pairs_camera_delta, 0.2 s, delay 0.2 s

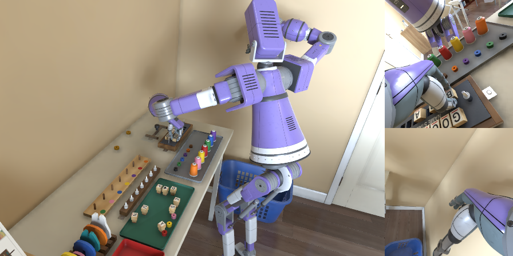R 384 -461 1822, -8 87 49, -59 -43 68, 96, tips 15 -12 123, 21 106 124, 4 106 125, -13 107 122. L -95 58 1634, -8 87 48, -94 -22 24, 9, tips 16 -29 124, 16 -60 125, 6 -45 62, -10 -43 55. Base. Camera 893, 8 -87 -48

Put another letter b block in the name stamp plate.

R: position x=+0 y=+0 z=+0 | L: position x=+0 y=+0 z=+0 grip=+1 thumb thumb_x=+0 thumb_y=+1 thumb_z=+0 index index_x=+0 index_y=-1 index_z=+0 middle middle_x=+0 middle_y=+0 middle_z=+0 ring ring_x=+0 ring_y=+0 ring_z=+0 | base forward=+0 left=+0 turn_left=+0.0
